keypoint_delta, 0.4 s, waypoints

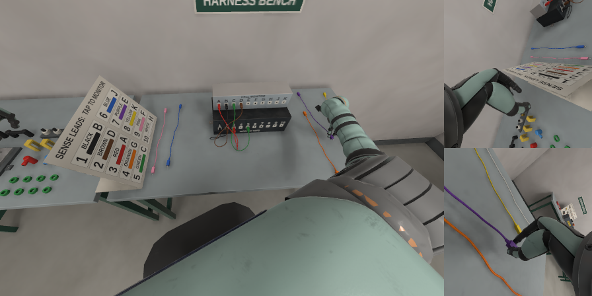R 562 581 465, 2 99 -17, 100 0 10, 2, tips 13 27 105, 13 47 106, 5 37 54. L -510 275 227, -24 97 8, -31 0 -95, 15, tips 13 -20 104, 13 -59 105, 5 -36 62. Base. Head -26 55. Camera 628, 1 83 55, 100 -1 0

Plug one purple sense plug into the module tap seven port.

R499494501506501498497501499t501510497i502490497m500500500 L499500500500500496503500504t500501501i500500500m500499500 B500500500 E497500
